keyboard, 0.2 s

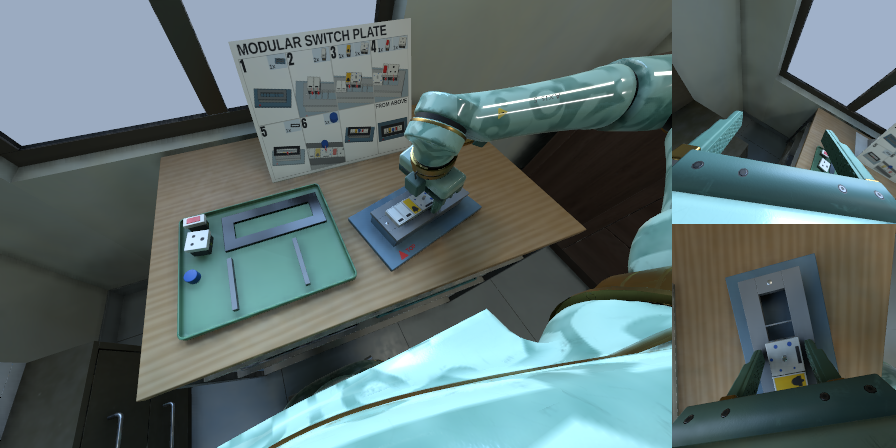R 194 382 314, 26 95 18, 56 0 -83, 57. L -487 39 -14, -48 56 68, 78 -9 62, 110. Base. Head -23 57. Camera 1189, 0 84 54, 100 0 0

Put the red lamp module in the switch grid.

R> a6 r21 s3
